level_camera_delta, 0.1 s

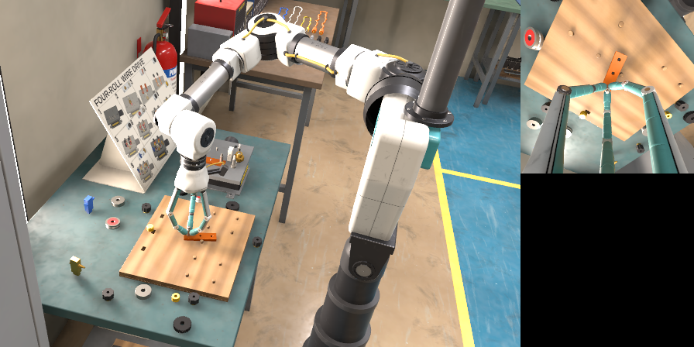R -74 875 974, 0 100 -1, -4 -1 -100, 5, tips 0 -8 199, 8 5 199, -8 5 199. Camera 918, 7 57 82, 99 -12 0

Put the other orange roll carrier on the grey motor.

R500500500500500500505t500515494i480489491m520488490
